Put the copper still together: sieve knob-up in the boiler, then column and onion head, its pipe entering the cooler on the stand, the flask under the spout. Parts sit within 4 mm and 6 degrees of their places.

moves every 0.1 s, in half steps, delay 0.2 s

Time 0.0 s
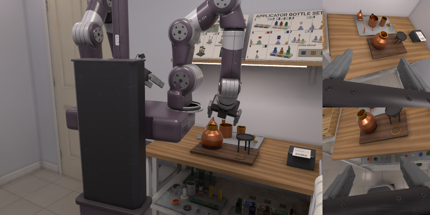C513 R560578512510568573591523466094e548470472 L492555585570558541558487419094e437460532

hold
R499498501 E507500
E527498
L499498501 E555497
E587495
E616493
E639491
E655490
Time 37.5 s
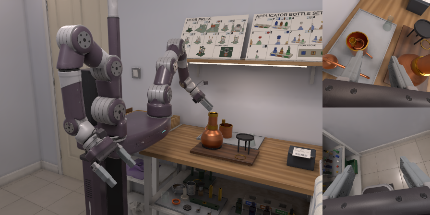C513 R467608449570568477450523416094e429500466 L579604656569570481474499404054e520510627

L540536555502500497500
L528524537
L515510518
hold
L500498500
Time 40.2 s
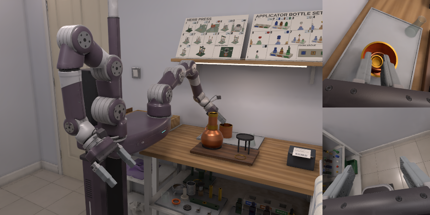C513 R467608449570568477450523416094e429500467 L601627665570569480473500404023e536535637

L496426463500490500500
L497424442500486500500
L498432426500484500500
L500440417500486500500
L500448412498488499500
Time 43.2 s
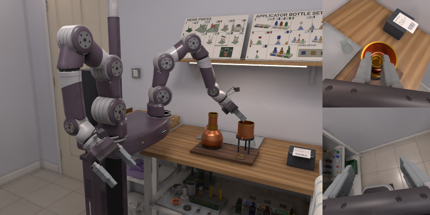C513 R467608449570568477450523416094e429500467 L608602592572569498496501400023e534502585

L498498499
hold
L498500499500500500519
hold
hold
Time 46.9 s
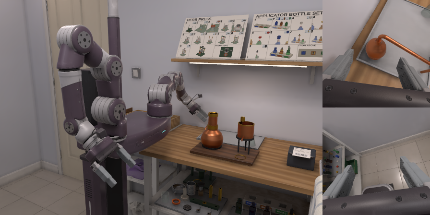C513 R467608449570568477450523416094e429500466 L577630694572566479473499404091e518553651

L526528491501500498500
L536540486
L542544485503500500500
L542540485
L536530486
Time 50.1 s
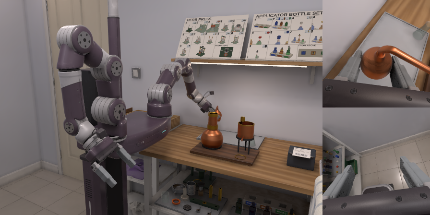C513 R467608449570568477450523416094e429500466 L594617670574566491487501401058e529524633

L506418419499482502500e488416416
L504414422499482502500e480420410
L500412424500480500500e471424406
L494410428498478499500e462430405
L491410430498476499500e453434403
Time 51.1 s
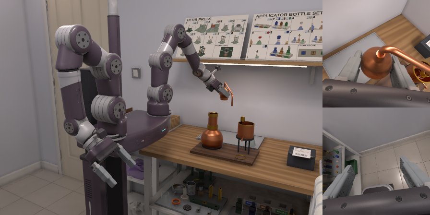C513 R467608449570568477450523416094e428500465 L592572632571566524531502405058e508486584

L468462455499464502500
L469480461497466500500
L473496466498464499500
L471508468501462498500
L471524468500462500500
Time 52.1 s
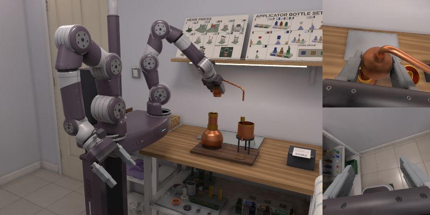C513 R467608449570568477450523416094e428500465 L575570611541566564583502445058e502487575

L483564469500470500500
L487550476500480500500
L492530487497488500500
hold
hold
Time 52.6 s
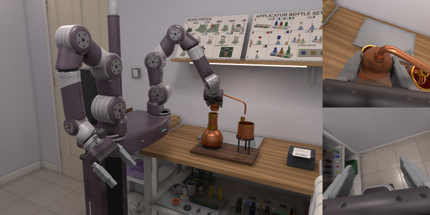C513 R467608449570568477450523416094e428500465 L570586604522565573595503469058e518493570

L500498500
hold
hold
L502500501
hold
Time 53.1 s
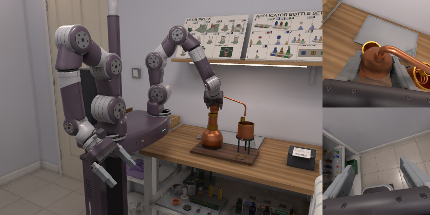C513 R467608449570568477450523416094e428500465 L570587603522566572595502470058e518492570

hold
L502500521
L505502542503500500500e509498511
L506504558e512500518
L505506559e511502520
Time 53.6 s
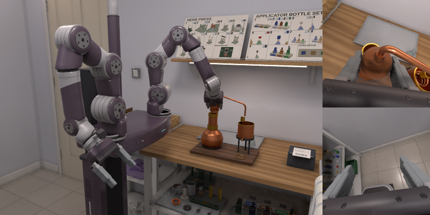C513 R467608449570568477450523416094e428500465 L571587608521566572595502470058e519493571

L503514541e512508514
L500520517e517512504
L500520503e517512500
L500516500e514508500
L500514500
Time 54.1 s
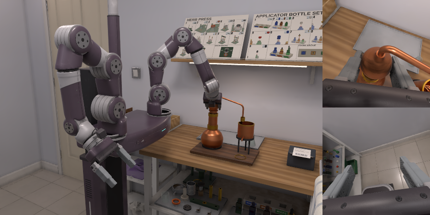C513 R467608449570568477450523416094e428500465 L572592616521565573595502470058e524495574

L500512500
L500506500
hold
hold
L500502500500500500522
hold
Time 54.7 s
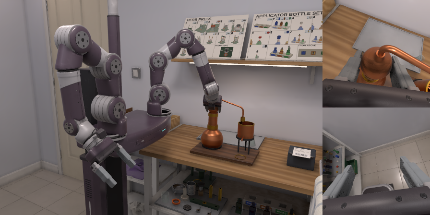C513 R467608449570568477450523416094e428500465 L572594616522565573595502470058e526496574

hold
hold
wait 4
L499498502
hold
hold
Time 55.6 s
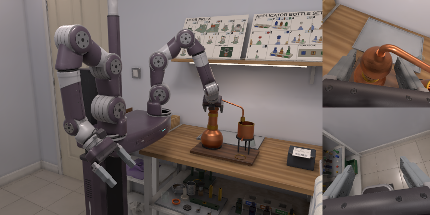C513 R467608449570568477450523416094e428500465 L571595616522565573595502470080e526496574

hold
L495486487
L490472469500502500500
L492462455500510500500
Re502500501 L496458451500520500500e454468489
L503458451499530502500
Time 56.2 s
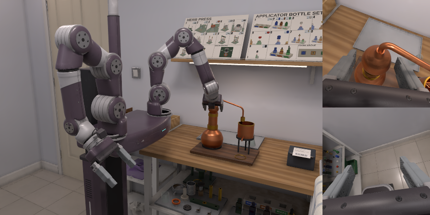C513 R467608449570568477450523416094e428500465 L570591612523565573595502468080e520493572

L513460458498536503500
L521460463499538502500
L527458468499538502497
L534460473499538502500
L539462479499538502500
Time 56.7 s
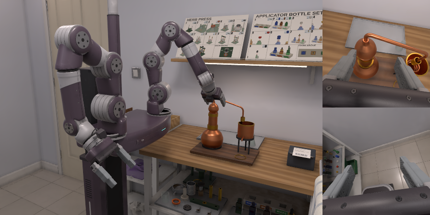C513 R467608449570568477450523416094e428500465 L573580600542566562581503442079e506487573

L545464485499538502500
L551464490499538502496
L557468499499538502500
L561472504500538500500
L565478512500538500500
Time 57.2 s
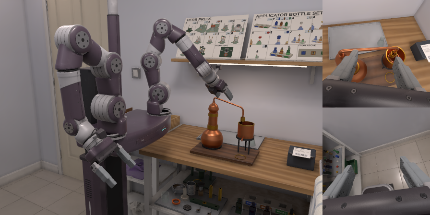C513 R467608449570568477450523416094e428500465 L585570596559568543556504417073e500484575

L568486518499538502495
L571496528499538502500
L569506534499540502500
L566518539499538502500
L562526544500538500495
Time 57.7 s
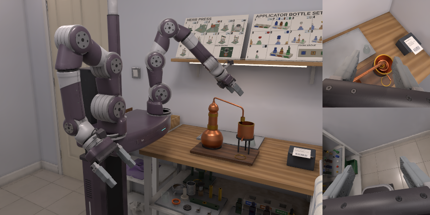C513 R467608449570568477450523416094e428500465 L603567601569569520524503403068e510486579

L556540546500538500500e562558548
Re498500499 L550552547498538499497e566560556
L544564548498538499500
L537570548500536500500
L528582547499536502500
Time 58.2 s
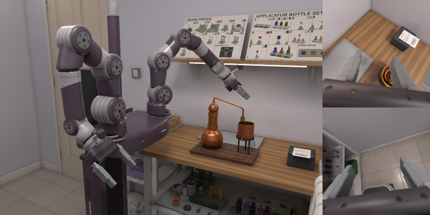C513 R467608449570568477450523416094e428500465 L618578612571570493488502401060e528500592

L521590544499538502500
L513598541500538500500
L505602538500536500500
L499602533498534499500
L494596530497532500500
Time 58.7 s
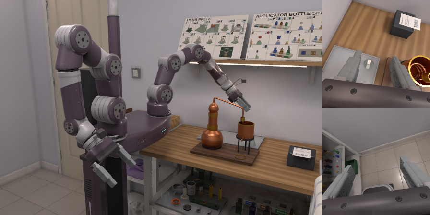C513 R467608449570568477450523416094e428500465 L624601624563571468454501411060e544521611

L492578521500524500500
L492554514502516501500
L494528505500508500500
hold
hold
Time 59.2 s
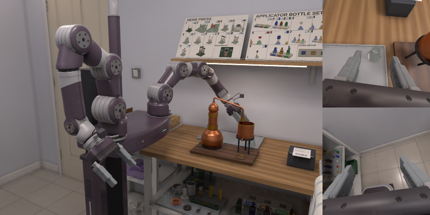C513 R467608450570568477450523416094e428500465 L623620630553571454435500424060e550539621

hold
hold
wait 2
L500496497
hold
hold
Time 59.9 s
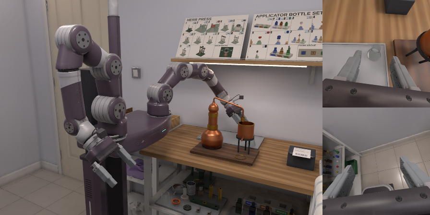C513 R467608449570568477450523416094e428500465 L623621630553571454435500424060e550539621

hold
L509514491
L517530483502500501500
L526544474
L531548473
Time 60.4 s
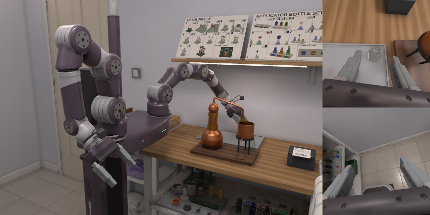C513 R467608449570568477450523416094e428500465 L625624628553571454435500424060e551541620

L530544472
L524536476501500498500
L518524481
L512516486
L506508492
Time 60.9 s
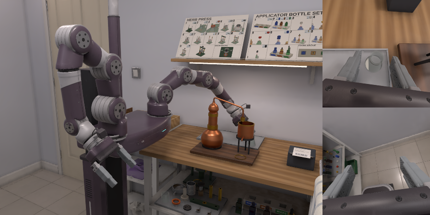C513 R468608449570568477450523416094e428500465 L632635622553571454434500425060e557551617

hold
L498498499
L498496499500500500464
hold
hold
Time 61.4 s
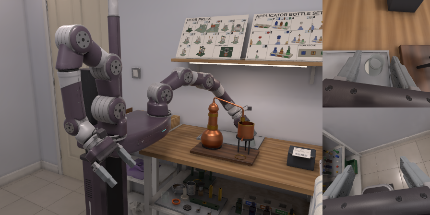C513 R467608449570568477450523416094e428500465 L633636621553571454435500424060e557552617

hold
hold
L498498499500500500494
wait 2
L498480499
L502458497
L514432483500494500500
L527418468500486500500
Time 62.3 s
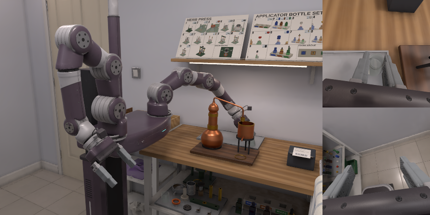C513 R468608449570568477450523416094e428500465 L633634621553571454435500424028e557549616

L537414455500480500500
L541416445500478500500
L538422436500474500500
L532424430500472500500
L524430424500468500500
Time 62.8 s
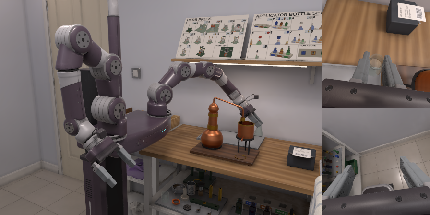C513 R467608449570568477450523416094e428500465 L642613611559572463447500415028e556531604

L514436417500466500500
L500446412500466500500
L486456412500466500500
L469470412500464500500
L453484413500464500500
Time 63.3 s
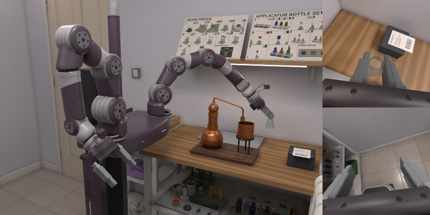C513 R467608449570568477450523416094e428500465 L646597590568572483476501403028e551514585

L437500419500466500500
L426514428500468500500
L416526441499472502500
L412536451500474503500e456502462
L412544462500474503500
